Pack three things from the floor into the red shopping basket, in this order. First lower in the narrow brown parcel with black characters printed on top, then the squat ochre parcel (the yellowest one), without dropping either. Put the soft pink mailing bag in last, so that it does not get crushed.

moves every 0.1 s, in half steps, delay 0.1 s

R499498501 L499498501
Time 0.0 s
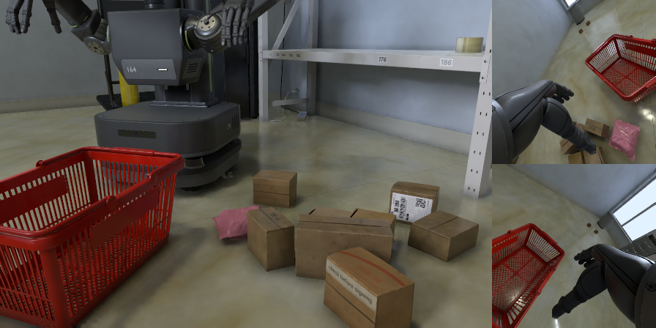C518 R389495479500600500467500406081t513490603i518589604m503590605r489590602l476588586e347447559 L494504489500600500533500594081t513510603i518411604m503410605r489410602l476412586e540456575

L501510496500504500500
L506528487500510500500
L514556472500518500500
L521580462499526499500
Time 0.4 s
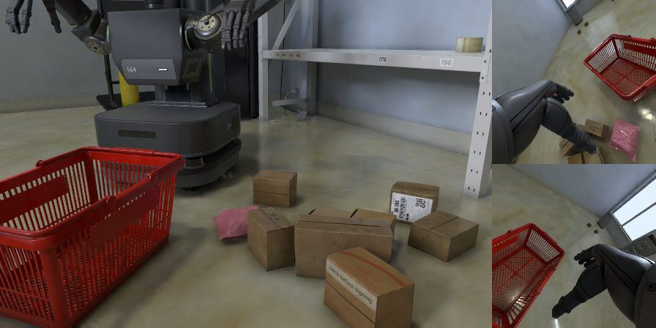C518 R389495479500600500467500406081t513490603i518589604m503590605r489590602l476588586e347447559 L495507488500600500536500593081t513510603i518411604m503410605r489410602l476412586e541457574

L524602452497534500500
L527614446497538500500
L528620445499540499500
L529622443499540499500
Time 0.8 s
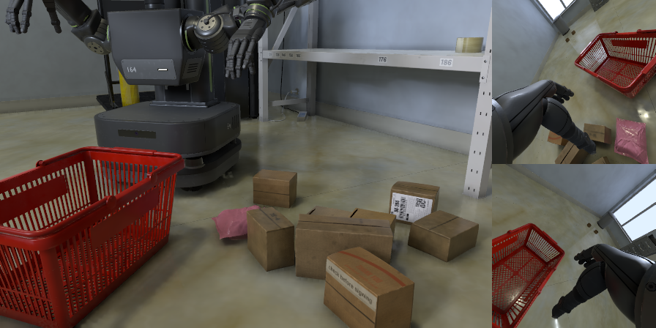C518 R389495479500600500467500406081t513490603i518589604m503590605r489590602l476588586e347447559 L499523480499600500553501585081t513510603i518411604m503410605r489410602l476412586e546468565

L529622443499540499500
L528622442497540500500
L528622442497540500500
L529622443499540499500
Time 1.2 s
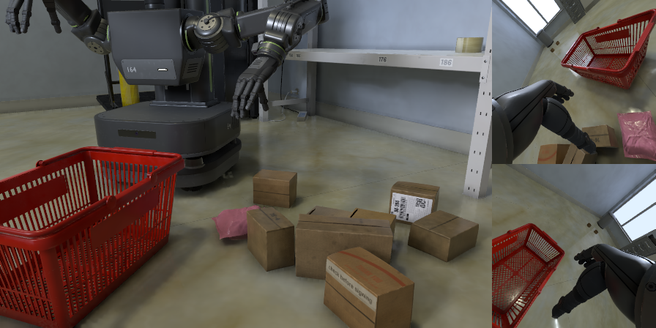C518 R389495479500600500467500406081t513490603i518589604m503590605r489590602l476588586e347447559 L504544470499600500571501570081t513510603i518411604m503410605r489410602l476412586e549483554

L529624443499538499500
L529624443499538499500
L527622446497536500500
L527622449497534500500
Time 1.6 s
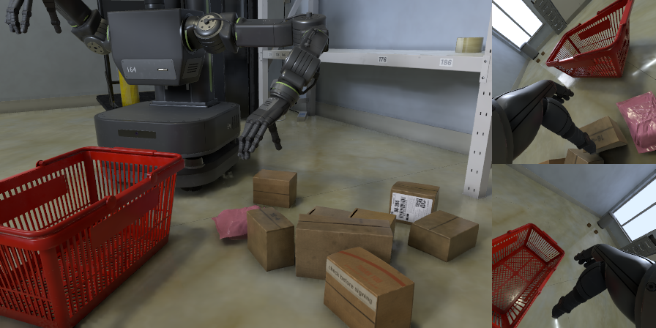C518 R389495479500600500467500406081t513490603i518589604m503590605r489590602l476588586e347447559 L509564460498600500585501552081t513510603i518411604m503410605r489410602l476412586e546500541

L522614458499528499500
L515602468499520499500
L510582480499512499500
L506562487
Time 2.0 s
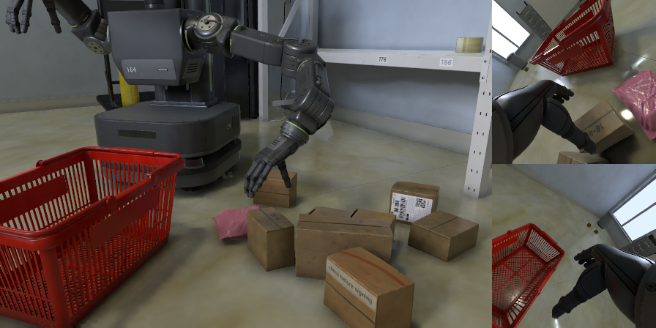C518 R389495479500600500467500406081t513490603i518589604m503590605r489590602l476588586e347447559 L512581454498600500592502539081t513510603i518411604m503410605r489410602l476412586e538516531

L504540493
hold
L500508500
hold
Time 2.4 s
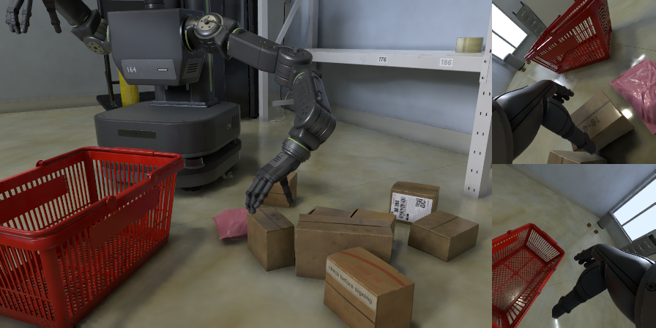C518 R389495479500600500467500406081t513490603i518589604m503590605r489590602l476588586e347447559 L513590452498600499593502537081t513510603i518411604m503410605r489410602l476412586e533522528

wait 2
L500496500
hold
L500494500
L500494500
L500494500
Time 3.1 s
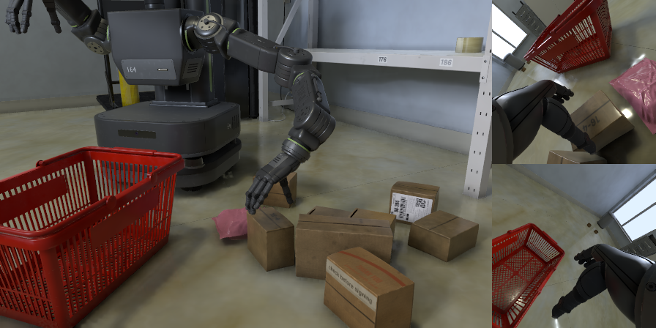C518 R389495479500600500467500406081t513490603i518589604m503590605r489590602l476588586e347447559 L513590452498600499593502537081t513510603i518411604m503410605r489410602l476412586e533522528

hold
hold
L500500500
L497512500
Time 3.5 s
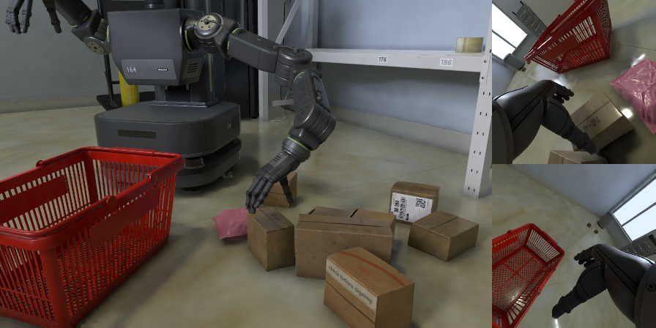C518 R389495479500600500467500406081t513490603i518589604m503590605r489590602l476588586e347447559 L513590452498600499593502537081t513510603i518411604m503410605r489410602l476412586e533522528

L494526500
L493538499
L496544499
L496546499
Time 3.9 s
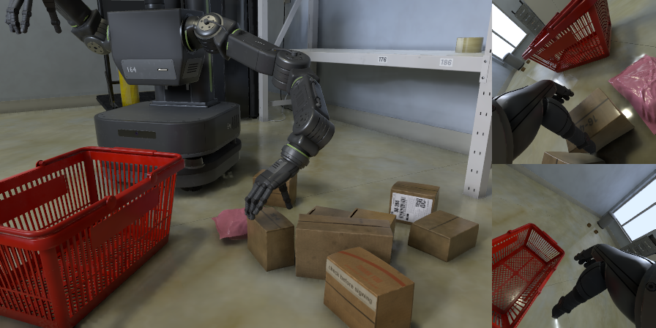C518 R389495479500600500467500406081t513490603i518589604m503590605r489590602l476588586e347447559 L512594452498600499593502537081t513510603i518411604m503410605r489410602l476412586e532524527

L499544501
L499538501
L499530501
hold
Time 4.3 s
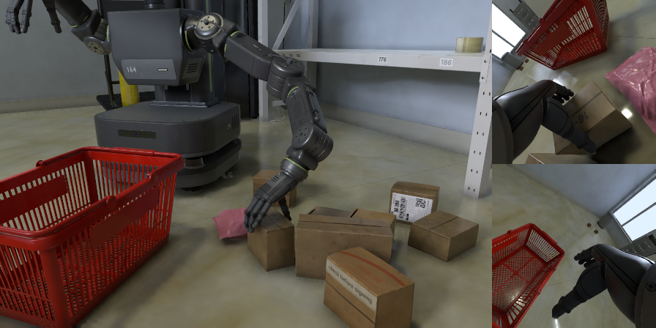C518 R389495479500600500467500406081t513490603i518589604m503590605r489590602l476588586e347447559 L512602452498600499593502537081t513511603i518411604m503410605r489410602l476412586e528529525

L500508500
hold
hold
hold
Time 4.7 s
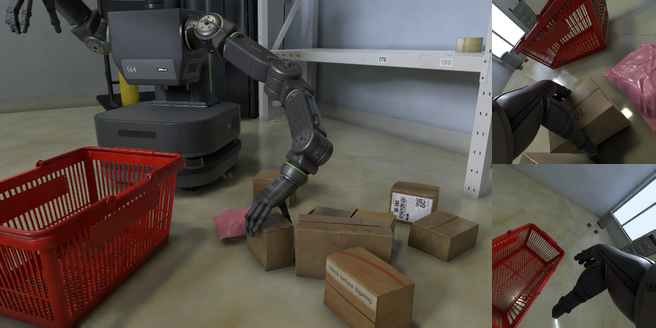C518 R389495479500600500467500406081t513490603i518589604m503590605r489590602l476588586e347447559 L512604452498600499593502537081t513511603i518411604m503410605r489410602l476412586e526530524

hold
Lt500499500
L499498501
L499500501
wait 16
Lt500492502i500502501m500503500r500503500l500502501
Lt500486501i500508501m500508500r500508500l500506503
